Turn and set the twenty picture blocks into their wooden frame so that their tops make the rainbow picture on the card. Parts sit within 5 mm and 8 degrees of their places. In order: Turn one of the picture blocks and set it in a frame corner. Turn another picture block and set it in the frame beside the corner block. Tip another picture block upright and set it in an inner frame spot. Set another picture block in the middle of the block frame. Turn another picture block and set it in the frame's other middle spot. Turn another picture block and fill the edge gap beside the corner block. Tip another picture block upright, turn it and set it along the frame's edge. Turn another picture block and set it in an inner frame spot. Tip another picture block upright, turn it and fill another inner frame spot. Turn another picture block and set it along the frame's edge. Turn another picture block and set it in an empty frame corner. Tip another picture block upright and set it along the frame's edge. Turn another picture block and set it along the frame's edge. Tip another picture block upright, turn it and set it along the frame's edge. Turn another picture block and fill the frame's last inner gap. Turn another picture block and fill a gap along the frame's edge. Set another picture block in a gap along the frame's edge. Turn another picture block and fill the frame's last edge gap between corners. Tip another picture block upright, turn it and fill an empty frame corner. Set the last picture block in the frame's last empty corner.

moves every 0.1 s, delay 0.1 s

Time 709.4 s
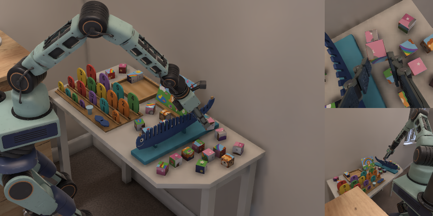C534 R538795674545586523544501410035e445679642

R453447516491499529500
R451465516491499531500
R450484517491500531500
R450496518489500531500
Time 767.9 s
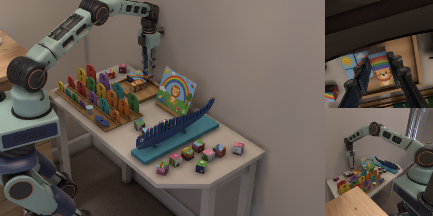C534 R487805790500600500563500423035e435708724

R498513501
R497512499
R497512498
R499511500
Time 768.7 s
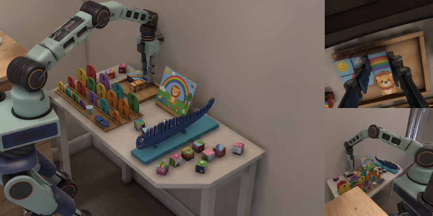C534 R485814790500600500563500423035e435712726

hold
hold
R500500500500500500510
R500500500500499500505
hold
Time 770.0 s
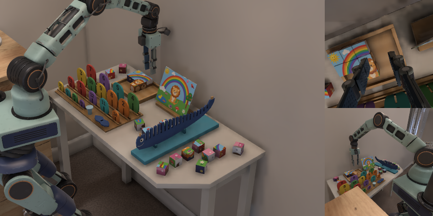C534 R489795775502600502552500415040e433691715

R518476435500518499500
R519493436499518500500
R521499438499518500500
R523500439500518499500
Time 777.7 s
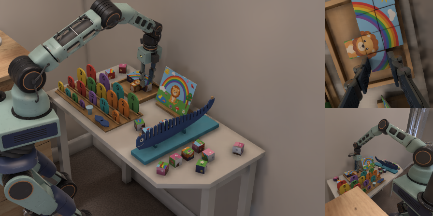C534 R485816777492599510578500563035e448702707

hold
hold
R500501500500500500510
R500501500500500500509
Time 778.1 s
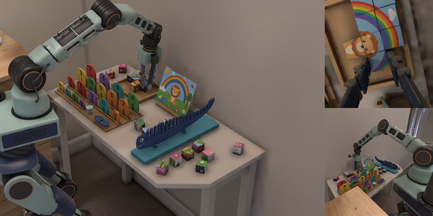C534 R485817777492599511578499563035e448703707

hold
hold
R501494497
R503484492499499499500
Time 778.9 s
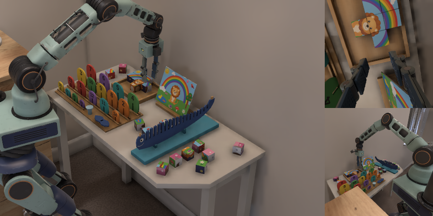C534 R489800765497600506575499566044e445692701

R525454439492494494500
R526475440492495493500
R528492442492495493500
R530498442492494493500
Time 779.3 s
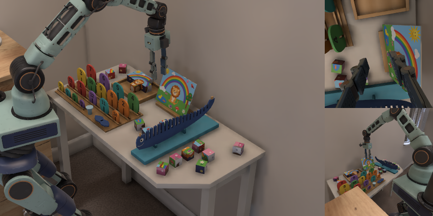C534 R500784739507600495570499572044e439677688

R532500445492494493500
R535501447493495492500
R538502449493495492500
R540501450493495491500
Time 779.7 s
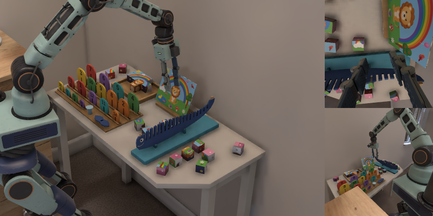C534 R514784715518597486563499578044e438674681

R542501454493494491500
R544500455494494491500
R548501457494495491500
R550501458494495491500
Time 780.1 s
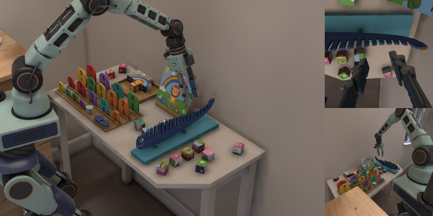C534 R533784695532592479556499583044e441676676

R551509461494495491500
R552523462495494491500
R552542464495494491500
R549558467495495491500
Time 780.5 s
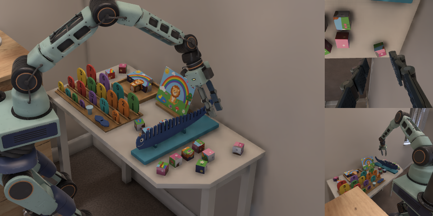C534 R555791678544586475549500587044e450684673

R539558475497496492500
R524543486498498494500
R510521494499499496500
R503508500
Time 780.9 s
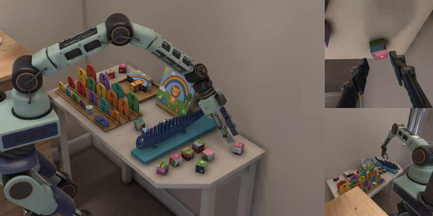C534 R569812668553581473545500589044e462703674

R501502501
hold
hold
R499507500
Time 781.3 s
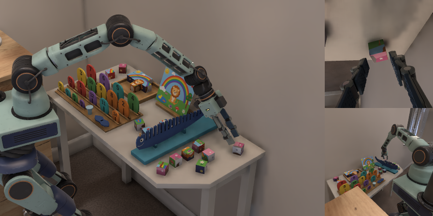C534 R569813668554580473545500589044e462704675

R498513500
R499516500
R500514501
R500510501
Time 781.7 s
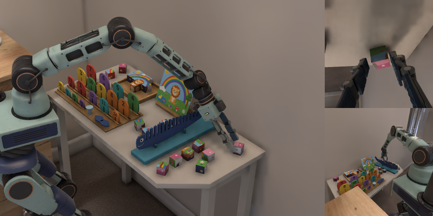C534 R569818668554580473545500589044e463707676

R499506500
R500503500
R500501500
hold
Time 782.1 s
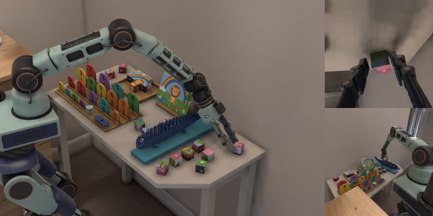C534 R569820668554580473545500589044e464709677

R500499500500500500481
R500500500
hold
hold
hold
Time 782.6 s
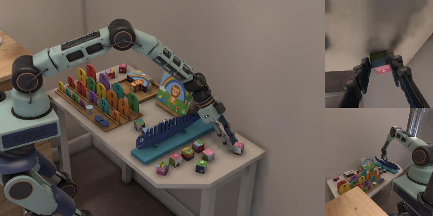C534 R569820668554580473545500589035e464709677

hold
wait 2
R496491502501500502500
R489479505502501504500
R475460510505504509500
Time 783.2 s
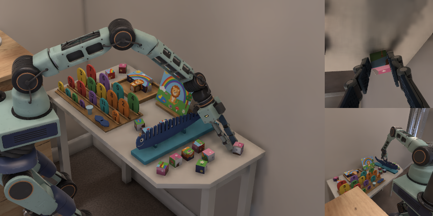C534 R568819669553581474545500589035e463708676

R461446516508507514500
R450437522510509518500
R445438525512510520500
R444441528514510521500
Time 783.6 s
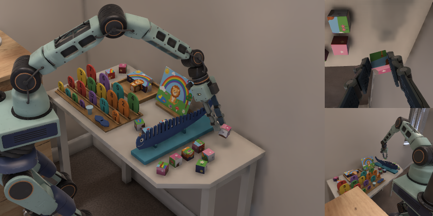C534 R553798675536591478553499585035e456690668

R445447529515510521500
R448465531515510520500
R452484533516511519500
R455495536517511519500
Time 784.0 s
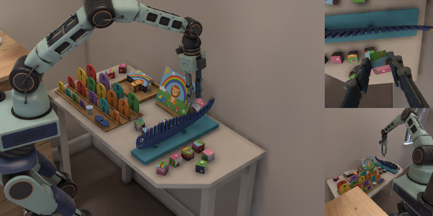C534 R530777687507600495565499576035e447679661

R457499537518510518500
R460501540518510517500
R463502543519511517500
R466503545519510516500
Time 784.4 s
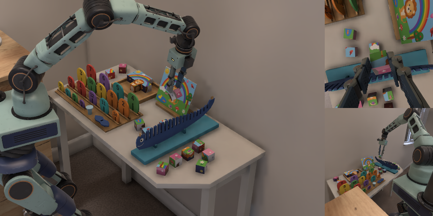C534 R512776703483596521576499565035e447679656

R469506547520511515500
R471520549521511513500
R473538550521511512500
R477554547520510511500
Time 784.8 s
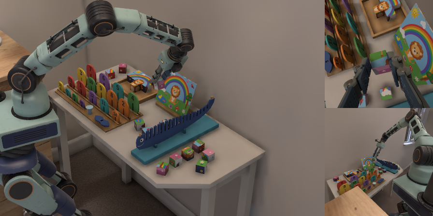C534 R498780723470581550585500552035e451684650

R481560541517509509500
R487547528512506506500
R492528515506504503500
R497512505502502500500
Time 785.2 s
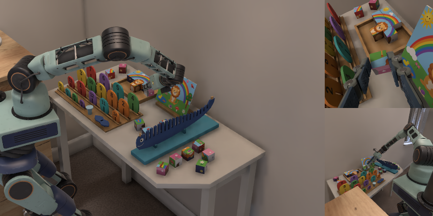C534 R489802740466562571591500542035e462704644

R499504502501501500500
hold
hold
R500506500500501500500
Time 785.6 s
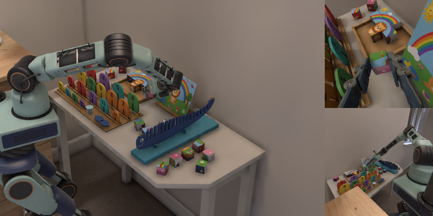C534 R489805741468560573591500540035e463707643

R500512499
R500517499500501500500
R501520500
R500522500
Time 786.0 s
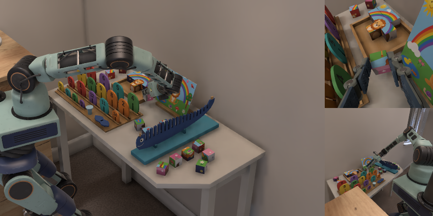C534 R489810741468560574592500539035e464710643

R500520500
R500513500
R500507500
hold
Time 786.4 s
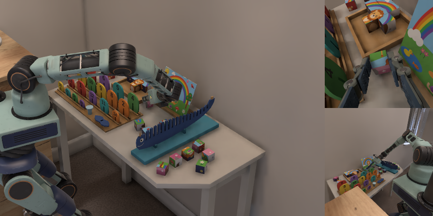C534 R489818741468560574592500539035e466716643

hold
hold
R501500500500500500510
R500500500500500500509
R500500500
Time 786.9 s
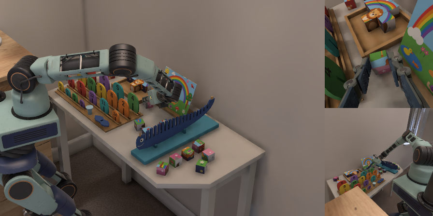C534 R489818741469560574592500539036e466717643

hold
R500495500
R500487500
R499473500497503499500
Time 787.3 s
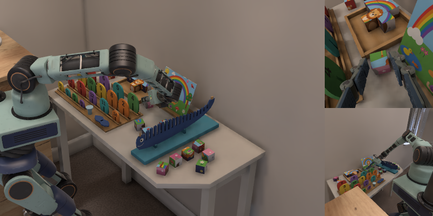C534 R489818741469560574592500539044e466716643

R498459500494508498500
R497460502488513499500e473436515
R496476503480517501500
R497490505474519504500
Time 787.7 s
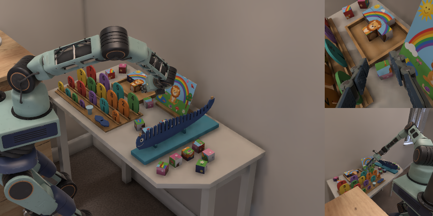C534 R488803741478567571596502528044e459697645

R498496505472520508500
R499497505474523510500
R500497505476527510500
R499498503479531507500
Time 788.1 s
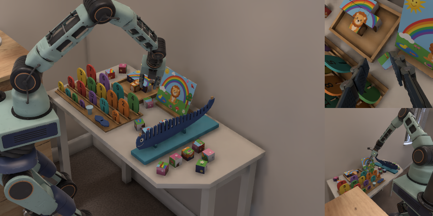C534 R487800743488588545598516494044e445678671

R498500504481535503500
R497501503483538500500
R498500504483539498500
R499508504483537500500
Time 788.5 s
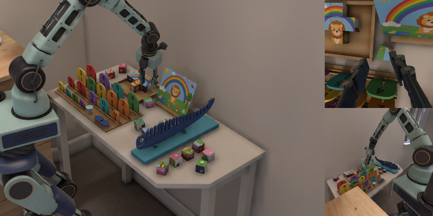C534 R487799745500597523581514443044e432673691

R500522504485532503500
R501531502490524505500
R500528501495514504500
R500518500498506502500
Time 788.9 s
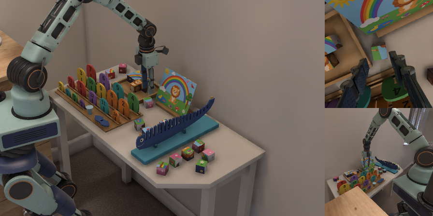C534 R487806747502600502546500411044e427681709

R500508500
R500502500
hold
hold
